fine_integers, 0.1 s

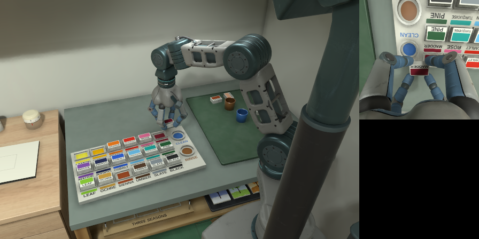R 579 118 75, 0 0 -100, 69 72 0, 42, tips 0 -30 157, 31 0 157, 0 31 157, -31 0 157. Base. Camera -250 427 774, 72 -31 -62, -39 -92 0
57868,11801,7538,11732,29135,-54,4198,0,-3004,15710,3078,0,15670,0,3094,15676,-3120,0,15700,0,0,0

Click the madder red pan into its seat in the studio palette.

57416,14713,6828,12239,28926,-55,2726,0,-1818,15248,1424,0,14993,0,1410,14937,-1337,0,14936,-2,0,2
